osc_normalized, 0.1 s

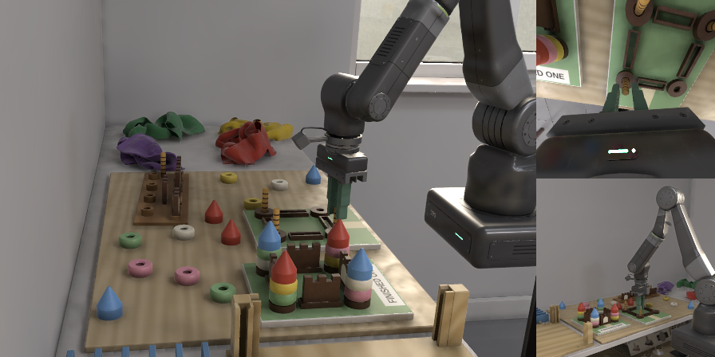R 435 58 900, 0 0 -100, 26 -96 0, 22. Base. Camera 796 1190 1339, -18 -93 -31, -98 18 4

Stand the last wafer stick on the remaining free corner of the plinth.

[0.015, -0.027, 0.117, 0.000, 0.000, 0.000, 0.42, 0.000, 0.000, 0.000]
